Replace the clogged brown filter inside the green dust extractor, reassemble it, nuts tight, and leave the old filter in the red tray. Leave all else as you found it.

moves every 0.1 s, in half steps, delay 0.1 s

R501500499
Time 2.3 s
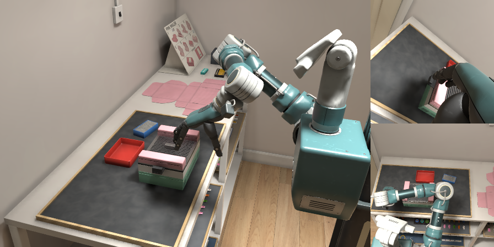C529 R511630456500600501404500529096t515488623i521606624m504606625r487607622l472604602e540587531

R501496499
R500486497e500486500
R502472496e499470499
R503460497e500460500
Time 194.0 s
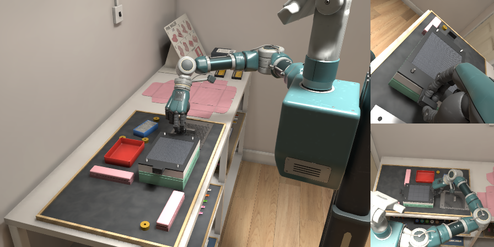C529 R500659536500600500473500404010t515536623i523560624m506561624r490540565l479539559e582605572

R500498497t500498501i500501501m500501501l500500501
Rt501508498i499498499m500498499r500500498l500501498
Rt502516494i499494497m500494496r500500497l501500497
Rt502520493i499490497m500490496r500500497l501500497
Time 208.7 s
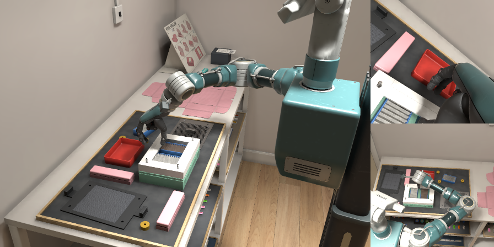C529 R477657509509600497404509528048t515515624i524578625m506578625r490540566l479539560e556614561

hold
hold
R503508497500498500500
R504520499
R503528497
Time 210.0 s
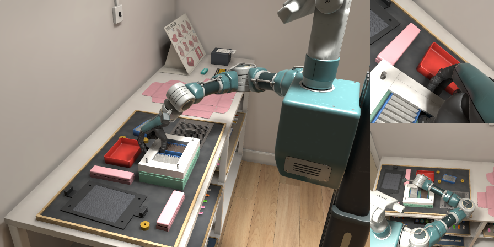C529 R477666510509600497404509527041t515519624i524575625m506575625r490540566l479539560e557619561

Ri500496500
Rt500504500i500496500m500495500
Rt499504500i500496500m500495500
Rt499499500i500496500
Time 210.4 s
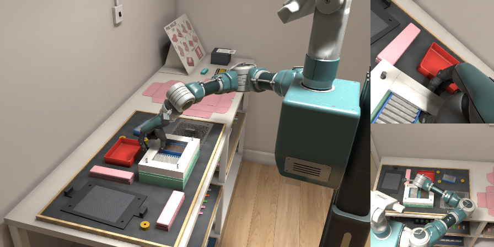C529 R477666510508600497404509527031t515524624i524570625m506570625r490540566l478539560e557619561

Ri500496500m500501500
Rt500503499i499500500m500499499
Rt501510498i500499500m500497499r500500499l501500499
Rt501514497i499497499m500494498r500500497l501500497
R500498497t501514497i500495498m500493498
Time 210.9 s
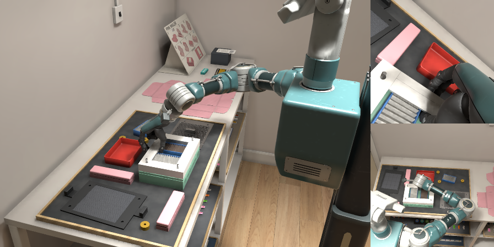C529 R477666510508600497404509527029t515525624i524569625m506569625r490540566l479539559e557619561

R500492497t501512497i499494498r500500497l501500497
R500486497r500500497l501500497
R501478499r500500497
R501472499i500495499r500500497l500500498
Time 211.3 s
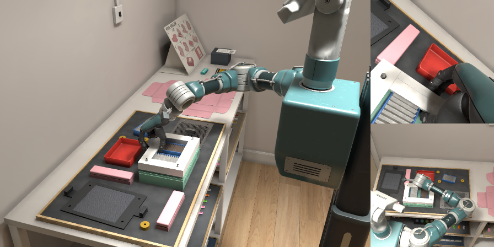C529 R477664510508600498404509527027t515526624i523569625m507568625r491540561l480539555e557618561

R502464496r500500497l500500498
R500458497
R500458497r499501498l500501498
R501464499e497478503
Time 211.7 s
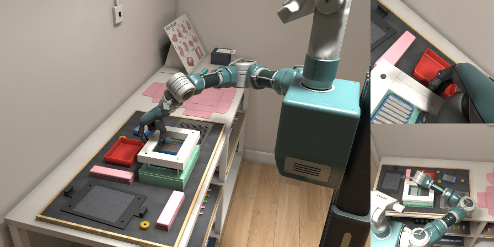C529 R477656510508600498404508527027t515526624i524569625m507568625r491540558l479540553e556615561

R502476496
Rr500501499l500501499
hold
hold
